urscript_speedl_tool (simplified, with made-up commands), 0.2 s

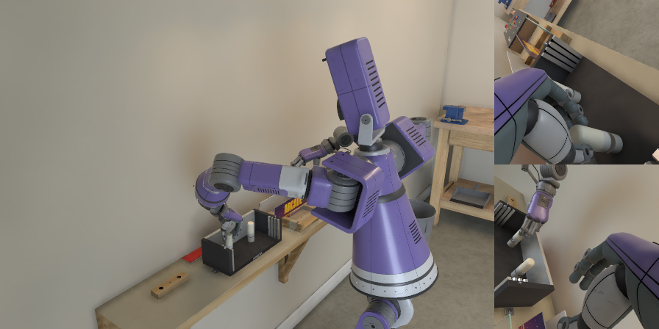R 201 678 1642, -35 93 14, -92 -31 -24, 44, tips 15 17 124, 24 76 125, 6 76 125, -10 40 66. L -91 845 1460, -20 96 17, -79 -5 -60, 20, tips 16 -26 125, 24 -62 125, 6 -61 125, -10 -43 56. Base. Camera 941, -1 36 93, 100 3 0

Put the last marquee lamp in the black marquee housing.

right: speedl(in_tool([0.000, 0.000, 0.000, 0.00, 0.00, 0.00]), a=5)
right: rq_move(138)
right: set_thumb([0.000, 0.000, 0.000])
right: set_index([0.000, 0.000, 0.000])
right: set_middle([0.000, 0.000, 0.000])
right: set_ring([0.000, 0.000, 0.000])
left: speedl(in_tool([0.003, 0.002, -0.003, -0.01, 0.00, 2.04]), a=5)
left: rq_move(241)
left: set_thumb([0.000, 0.000, 0.000])
left: set_index([0.001, -0.007, 0.001])
left: set_middle([0.001, -0.005, 0.003])
left: set_ring([0.000, 0.000, 0.000])
set_base([0.000, 0.000, 0.00])
